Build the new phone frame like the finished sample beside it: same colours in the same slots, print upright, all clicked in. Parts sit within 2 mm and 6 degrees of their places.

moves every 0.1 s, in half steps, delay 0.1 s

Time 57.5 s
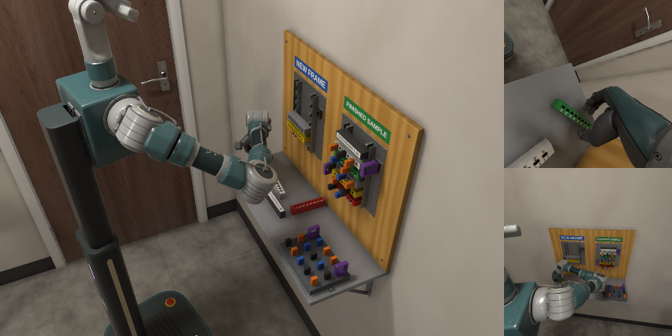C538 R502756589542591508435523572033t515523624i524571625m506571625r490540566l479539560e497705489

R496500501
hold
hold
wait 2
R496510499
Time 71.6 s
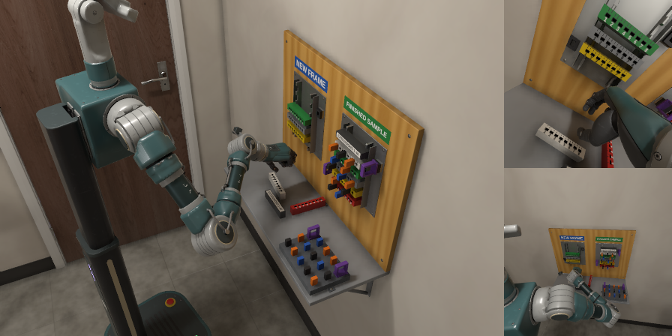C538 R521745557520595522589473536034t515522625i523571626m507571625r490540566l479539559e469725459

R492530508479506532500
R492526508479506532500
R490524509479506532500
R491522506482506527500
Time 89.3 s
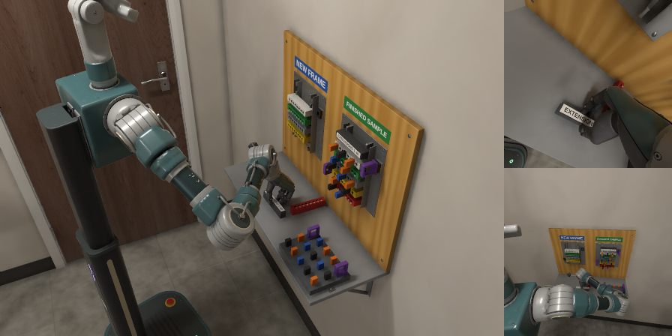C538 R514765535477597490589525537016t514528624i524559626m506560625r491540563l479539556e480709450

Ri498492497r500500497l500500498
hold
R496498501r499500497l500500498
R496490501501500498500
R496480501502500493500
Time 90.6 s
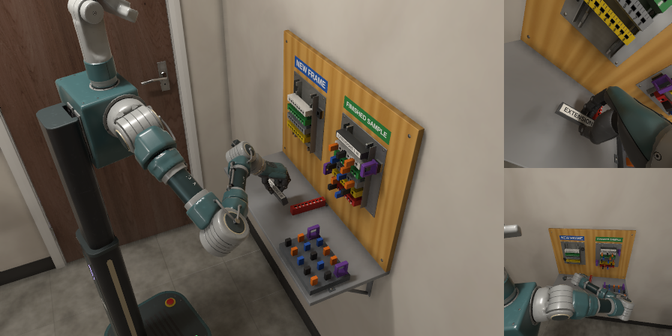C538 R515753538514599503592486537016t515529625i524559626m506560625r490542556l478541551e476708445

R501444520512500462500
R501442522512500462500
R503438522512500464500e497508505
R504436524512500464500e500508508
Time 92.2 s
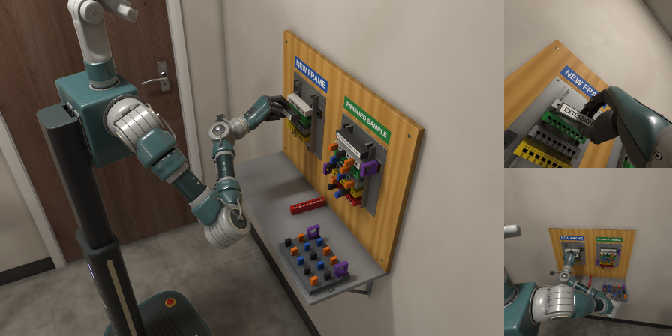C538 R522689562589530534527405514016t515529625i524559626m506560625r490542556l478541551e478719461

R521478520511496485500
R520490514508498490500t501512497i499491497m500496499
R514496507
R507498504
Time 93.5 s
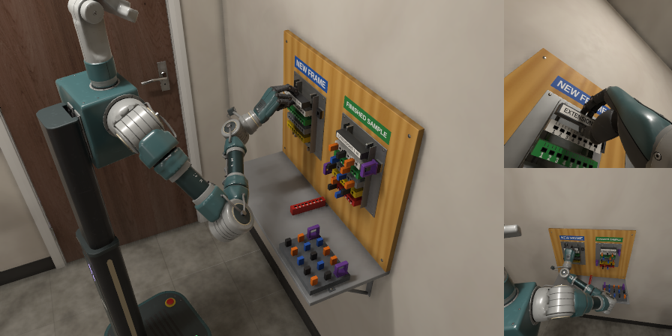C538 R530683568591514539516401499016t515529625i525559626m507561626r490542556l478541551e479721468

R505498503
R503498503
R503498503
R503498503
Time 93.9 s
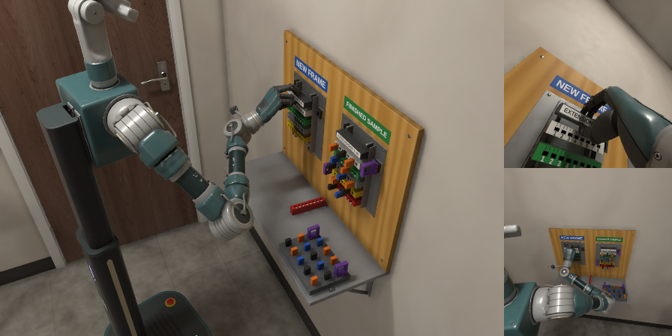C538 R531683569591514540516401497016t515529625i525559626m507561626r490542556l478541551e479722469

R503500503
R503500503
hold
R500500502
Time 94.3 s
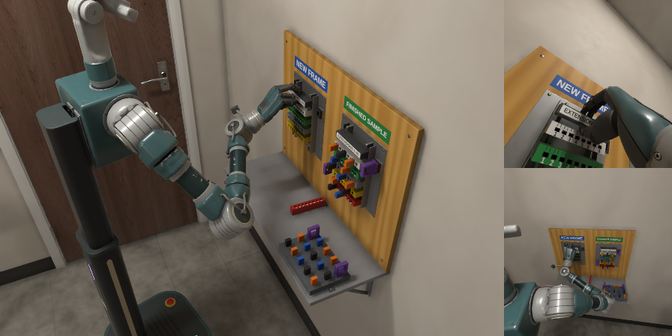C538 R532683569591513540516401497016t515529624i525559626m507561626r490542556l478541551e480721470

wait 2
R501500504t505524492i496485494m499490495r500500501l501500501
R503500503t507539481i495477489m498482490
Rt509547473i494472485m498478487e506494499
Rt509547473r499501499
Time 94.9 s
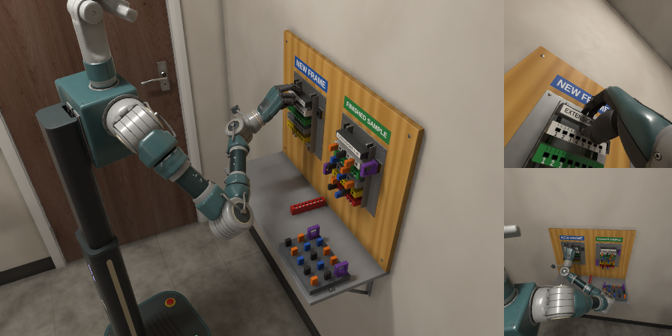C538 R533683569591513540516401497014t513530624i522558626m504560625r490542557l479541552e480722470

Rl500500499
R503500503
R507500504
R512500505
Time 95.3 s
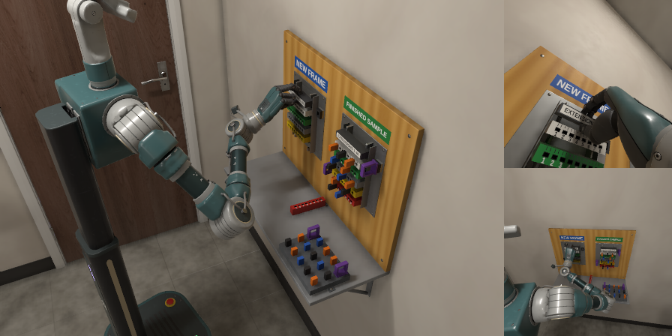C538 R533683569591513540516401496013t514530624i524558626m507560625r490543556l478541551e480721470

R516500508
R519502510
R521502511
R524502513t508547473i495474487m498478488
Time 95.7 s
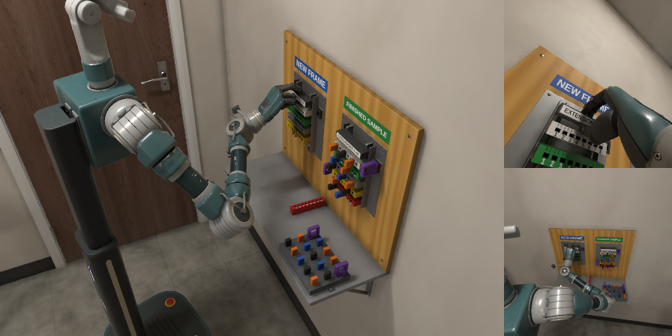C538 R533683569591513540516401496013t514530624i523557625m507559624r490543556l478541551e480721470

R526504512
R528504512
R528504512
hold
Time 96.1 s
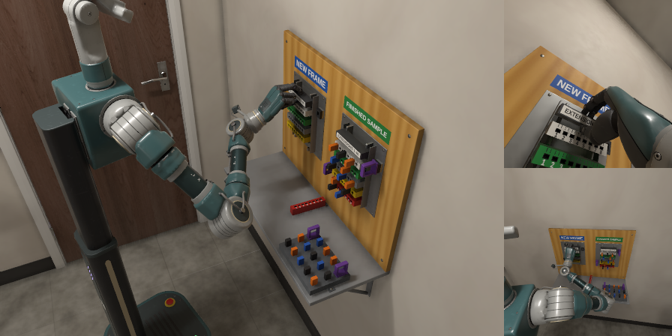C538 R533683569591513540516401496013t513529624i523556625m505558624r490543556l478541551e481721471

hold
R516504506
R507504502
R498502500
R493502498
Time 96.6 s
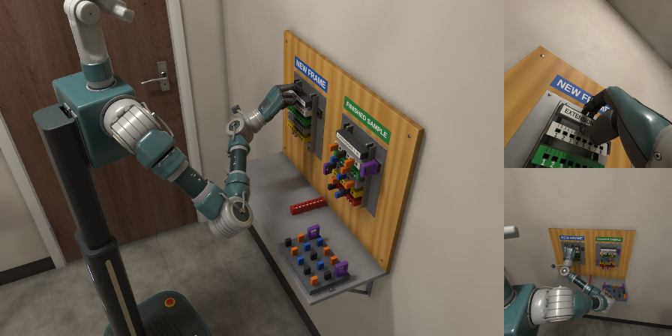C538 R533683569591513540516401496013t513529624i523557625m505559624r490543556l478541551e480721471

R493500498
R494500499
hold
hold
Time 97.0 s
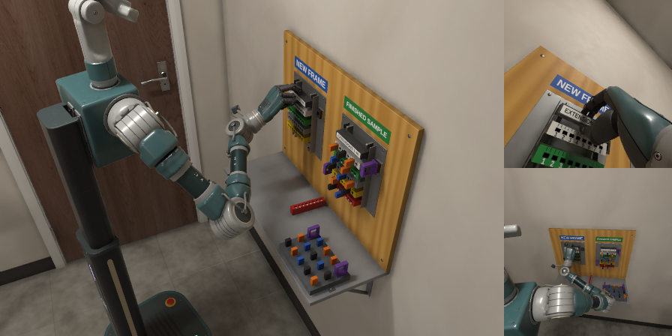C538 R533683569591513540516401496013t513530624i523557625m505559625r490543556l478541551e480721470

R496500501t503526490i498486494m500488494
R498500500t499500500i500499500m500499500
R498498500t500499500i500501500m500501500
R496496499t500499500i499502500m500501500
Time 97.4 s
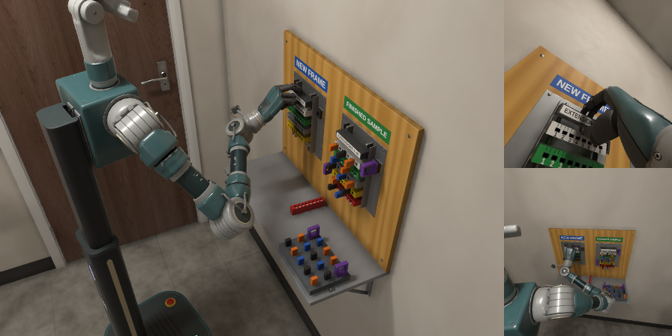C538 R533683569591513540516401496016t514528624i524559626m505560625r490543556l478541551e480721470

R485496495t500498500i499502500m500502500e501496494
R472498488500502502500t500500499i500501500m500501500e495498489
R462506480505504511500t500495500i500508500m500506500r500499502l500499501e486508491
R463514474509508519500t500493500i500511500m500509500r500498503e479518497
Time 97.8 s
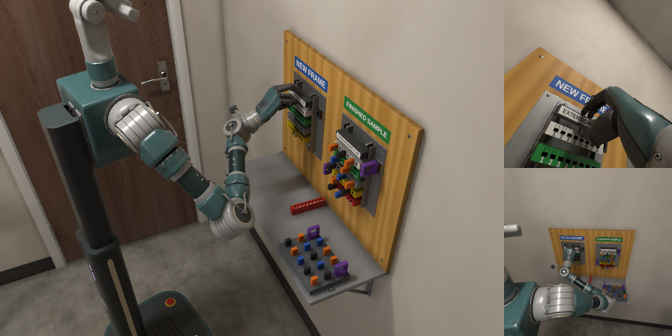C538 R530683567591515539518402496019t514527624i524560626m505562625r490543556l478541551e480721469

R477528471512510526500t501495501r501497505l501498505
R488542466513514530500t501499500m501504500r500499506l501499504
R497550462514516532500t501501500
R501556463514516532500r500500504l500500502
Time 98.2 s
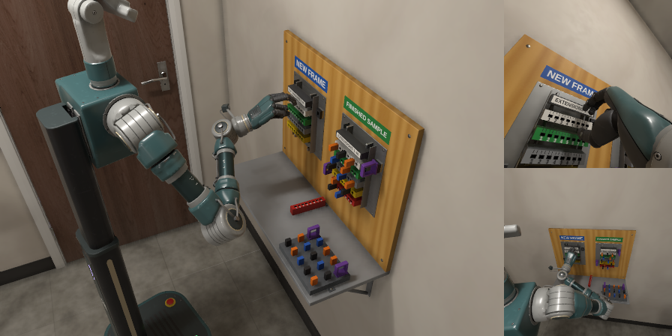C538 R526691560590529533536408485034t515522624i523571626m506570625r490540562l479539556e474726469

R506558464515516529500r500500502e473518498
R508560465515518529500r500500502l500500502e475516498
R512560464513518530500e476516502
R513560468513518530500l500500502e476516504
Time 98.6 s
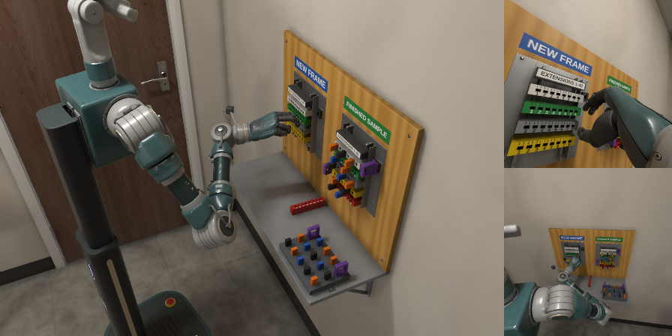C538 R528704552585546527553420470033t515522624i523571626m506570625r490541565l478539558e467730468

R513558470515518529500
R515556470515518529500
R516556472515518529500l501500501
R516554473515520529500
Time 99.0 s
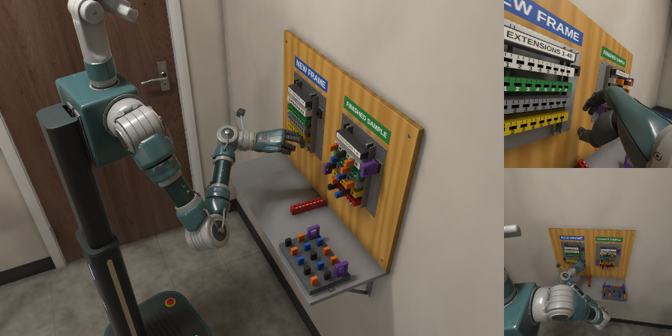C538 R531717545576561523563437455033t515522624i523571626m506570625r490541566l478539559e462734469

R515552476515520529500e487510515
R515550476515518529500e491508514
R513548478515518529500e492510516
R513548478515518529500
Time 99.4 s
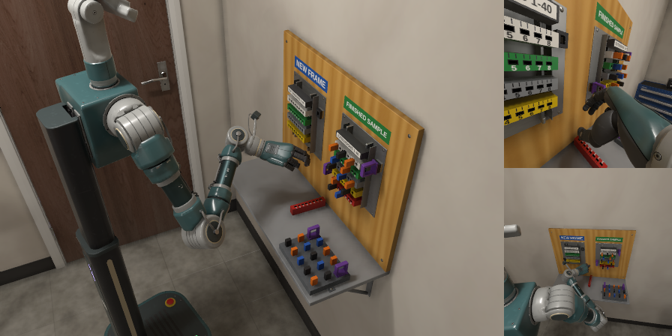C538 R535729540564574521568458439033t515522624i523571626m506570625r490541566l479539560e459736473

R512544483515518527500
R512542483515518527500
R512540483517518527500
R512540483517520527500
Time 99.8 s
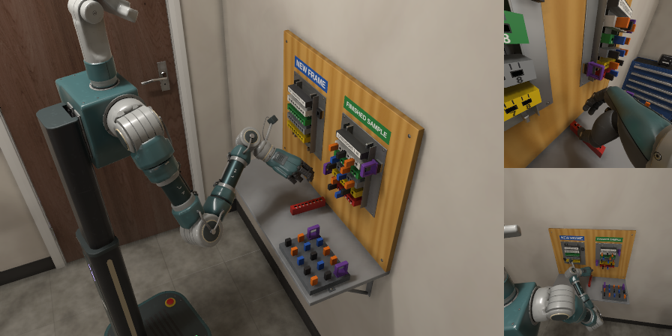C538 R538740536551583523565480427033t515522624i523571626m506570625r490541566l479539560e457739478

R511540485517520527500
R509538487517518529500e506500523
R507536488517518527500
R507534486516518525500
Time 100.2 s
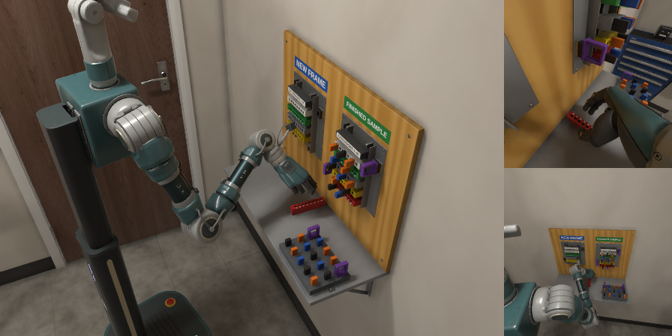C538 R540749533536589528556503417033t515522624i523571626m506570625r490541566l479539560e456740483

R504530491516516523500
R502522493513512520500
R501516496508508515500
R501510496506506509500
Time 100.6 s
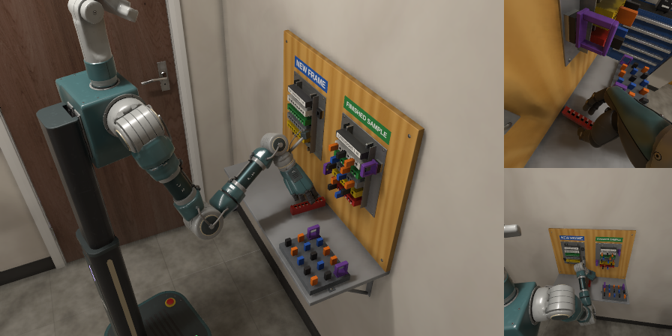C538 R541755531525591534545521413033t515522624i523571626m506570625r490541566l479539560e457740488

R500506498503504505500
R498504499503504503500
hold
hold
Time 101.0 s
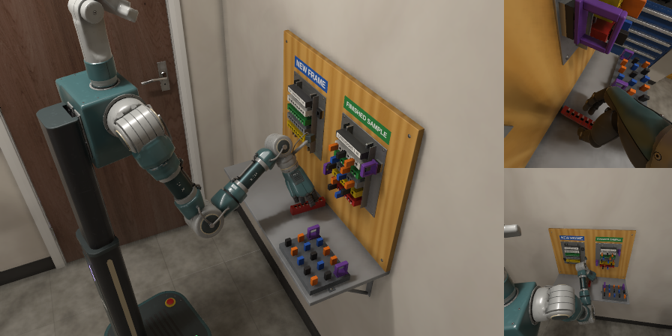C538 R541757531522590536541525412033t515522624i523571626m506570625r490541566l479539560e457740490

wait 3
R497508497498498500500
R499520494
R499528496
R498528499
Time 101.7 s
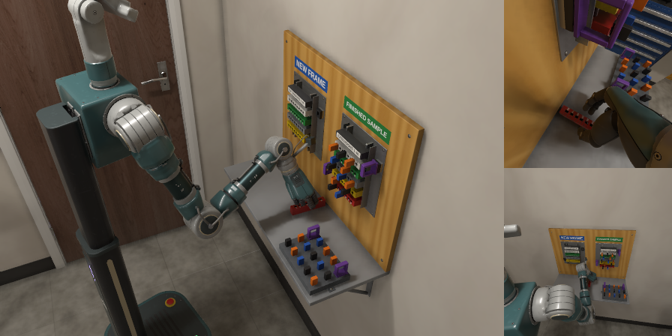C538 R541759530522591536542524413033t515522624i523571626m506570625r490541566l479539560e457740489

R496526501
R496522501
R496514501
hold
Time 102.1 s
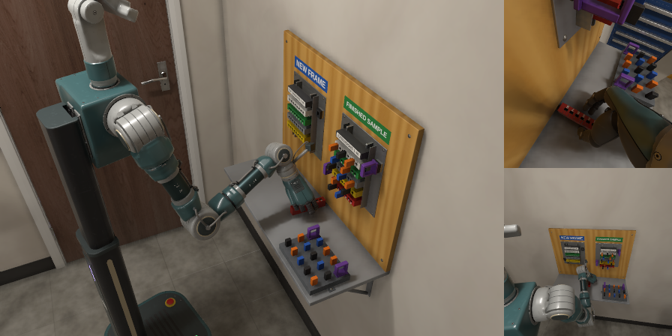C538 R541765530522591536542524413033t515522624i523571626m506570625r490541566l479539560e455741489

hold
R498498500t500502500i500496499m500497500
Rt500504500i500493499m500495500
Rt500504500i500494500m500495500
Rt500504500i500496500m500495500
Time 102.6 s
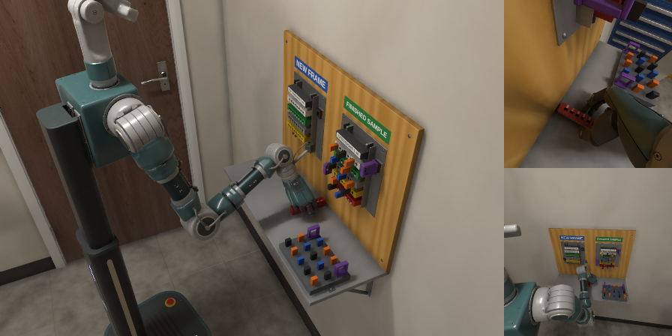C538 R541765530522591536542524413026t515525624i523566625m506567625r490541566l479539560e454741489

Rt500504500i500496500m500495500
Ri500495500m500495500
Rt500504500m500495500
Rt500501500i500500499m500499500
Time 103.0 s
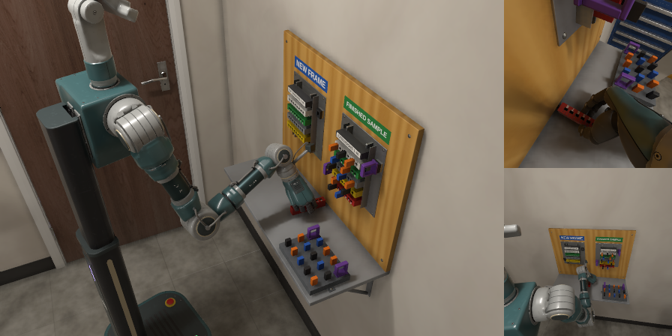C538 R541765530522591536542524412019t515527625i524561626m506561626r490541566l479539560e454741489

Rt500506499i500499499m500498499r500500499l500500499
Rt501511497i499497499m500497498r500500497l500500497
Rt501512497i499495499m499495498
Rm499495497r500500497l501500497
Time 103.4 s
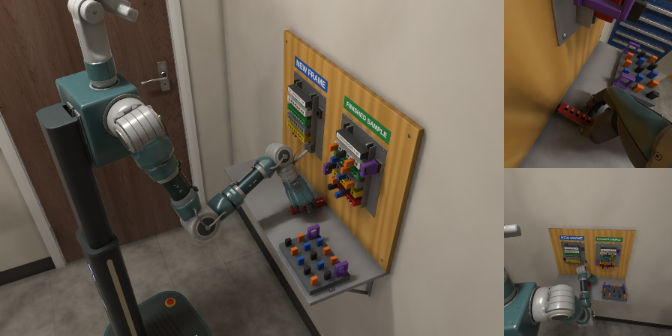C538 R541765530522591536542524412017t515530624i523562625m507562626r490541564l479539558e454741489

Ri499493498m499493497r500500497l501501498
Rl501501498
Rt500511497m500494498r500500497l500500498
R496496501
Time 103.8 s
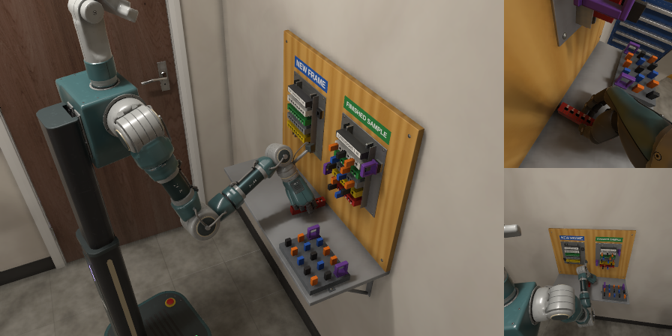C538 R541765530522591536542524412016t515530624i523561625m506561625r490541561l479540555e454741489

R496488499498498499500i500495499r500501497l500500498
R496478499498496499500
R498478499493486498500e514494480
R498484499489476496500i499494498r500501498l500501498
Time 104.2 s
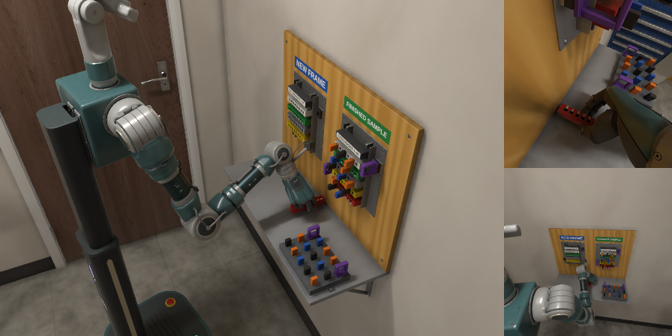C538 R541762530522591535544523413016t515530624i524561626m506561625r490541558l479540553e455741489

R497488497485470495500
R495486497485466495500
R494486499482466494500t501511497r499501499l500501499
R492488500482466494500
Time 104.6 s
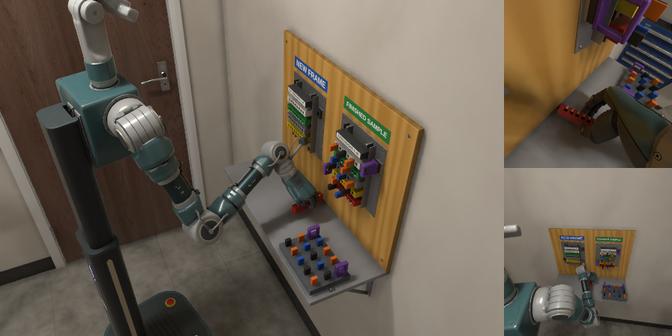C538 R541760529517595528566510425016t515530624i524561625m506561626r490542556l478541551e457739480

R492488500480466494500
R492488500480468494500
R490488502480468494500
R490488502480468494500e516482465
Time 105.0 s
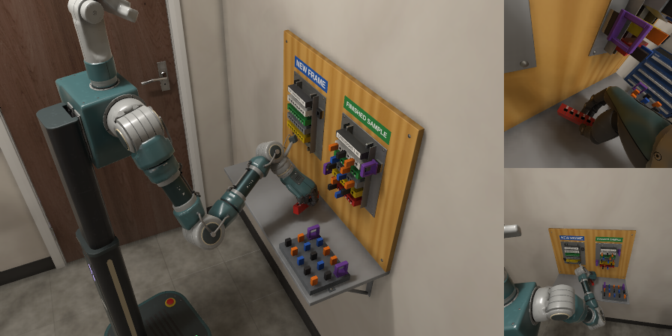C538 R540758528516597519580499441016t515530624i524561625m506561626r490543556l478542551e459737475

R490488502478468495500
R488488503478468495500
R489490505476470495500
R489488505476470493500
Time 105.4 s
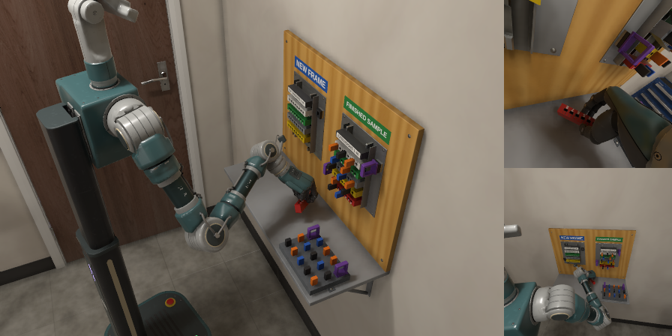C538 R538756528516599506592488462016t515530624i524561625m506561626r490543556l478542551e461734468

R489488505476470493500
R485490506476472493500
R485490508476472493500
R487488507474472494500
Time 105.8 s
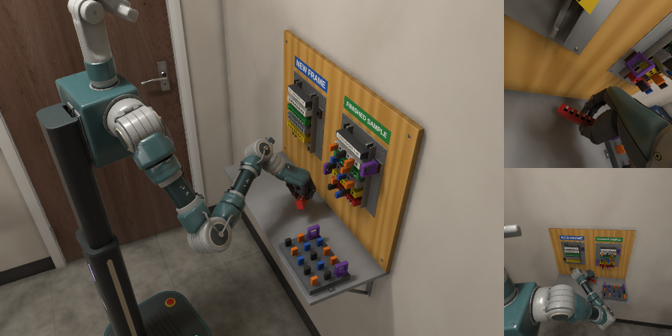C538 R536754529521597492597478486016t515530624i524561625m506561626r490543556l478542551e464731464

R487488507474472496500t502510497m500493497
R485490508472474496500
R483492508472474494500e520480489
R484490510471474492500
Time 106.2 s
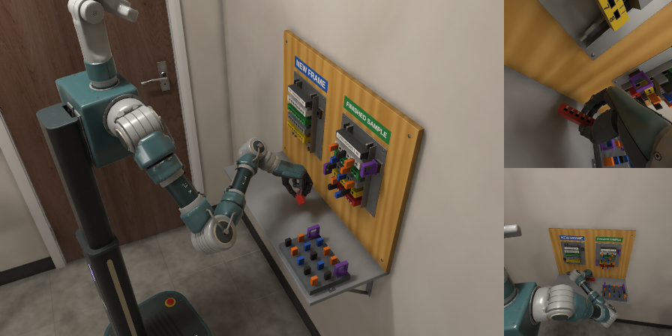C538 R534752530527594477596475510016t515529624i524561625m506561625r490543556l478542551e467727461

R484490510472474494500
R484490510472476494500
R486490511472476494500
R484490512470476495500
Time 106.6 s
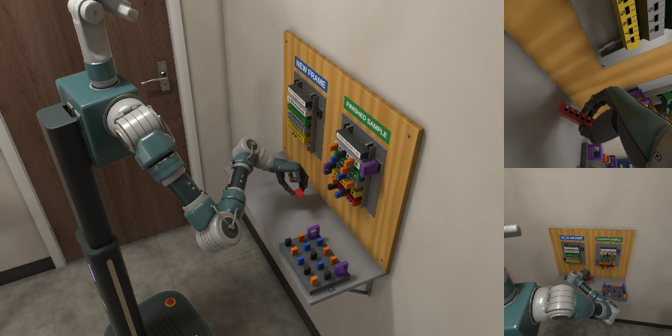C538 R531750532537586464591475533016t516529624i524561625m507561625r490543556l478542551e471724460

R484490512470476495500
R485490514470478495500
R485490514470478495500
R485490514468478493500
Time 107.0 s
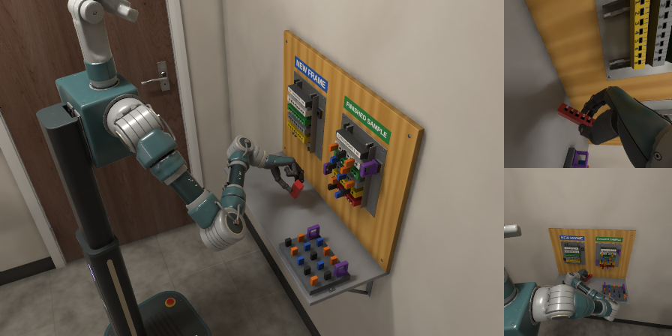C538 R529747534547575453582481553016t516529624i524561625m507561625r490543556l478542551e474722461

R485492514468480493500
R485490516468480495500
R485490516468480495500
R485490516468480495500
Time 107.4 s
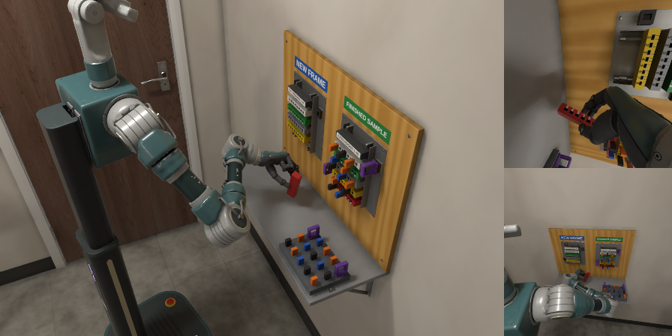C538 R527745537558560445572493569016t516529624i524561625m507561625r490543556l478542551e477721464

R486490518468480495500e518490514
R486490518466480496500
R488490517466482494500
R488490517466482496500
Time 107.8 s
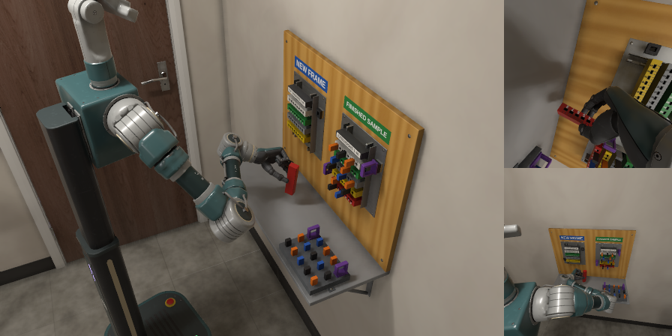C538 R525743540568544442561509578016t516529624i524561625m507561625r490543556l478542551e480720467

R488490517466482496500
R488490519466484496500
R488490519466484496500
R491490521466484496500
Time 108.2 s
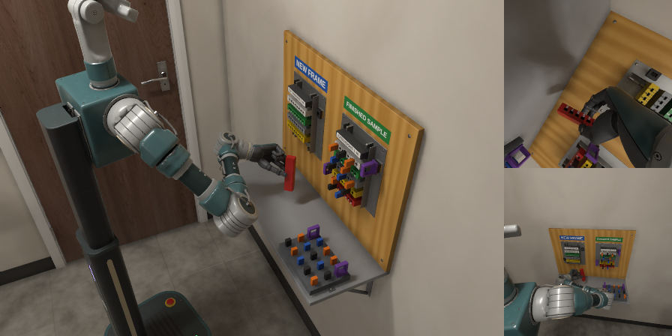C538 R523740544577527442552528581016t516529624i524561625m507561625r490543556l478542551e483719471

R490490519466484496500
R492490518465484498500
R493488520465484498500
R493490520465484498500
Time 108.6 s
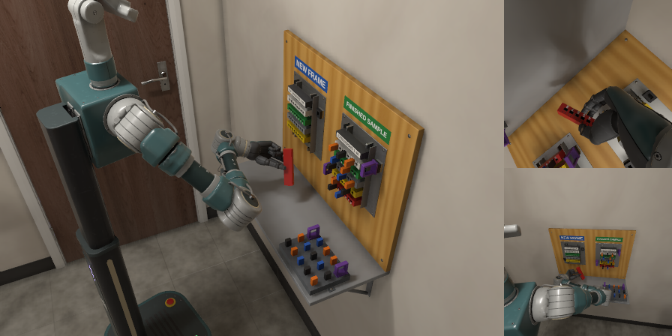C538 R522738548584510447543547577016t516529624i524561625m507561625r490543556l478542551e485718476

R494488520465484498500
R496488519465484498500e517484521
R496488519465486498500t500511497e517484521
R496488519465486498500e515486521
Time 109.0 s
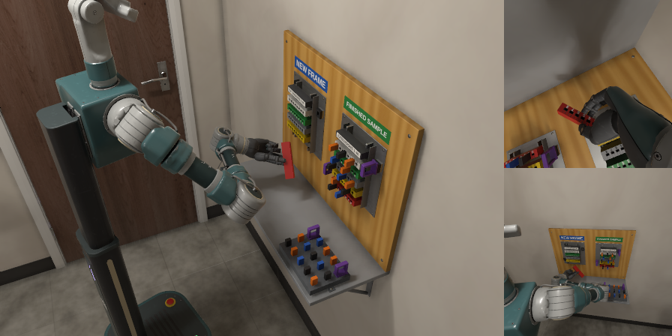C538 R522734553590494457535568565016t516529624i524561625m507561625r490543556l478542551e489715482

R496488519465486500500
R498488519465486500500
R500488518465484500500
R502488518465484500500
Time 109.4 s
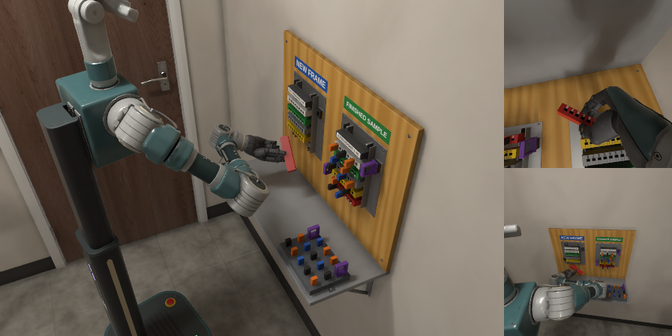C538 R522732557594486468529581550016t515530624i524561625m507561625r490543556l478542551e491713485

R502490518463486501500
R505488519464486503500
R506488517464486503500
R506488515466486502500
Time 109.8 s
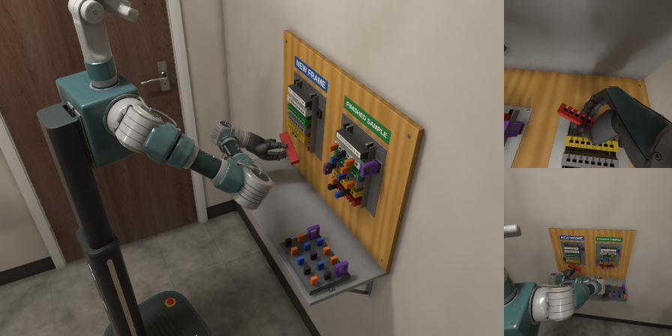C538 R524730562597480484524592530016t515530624i524561625m507561625r490543556l478542551e493710489

R508490515466486504500
R508490515466486504500
R509490512470488505500
R507492511476490504500
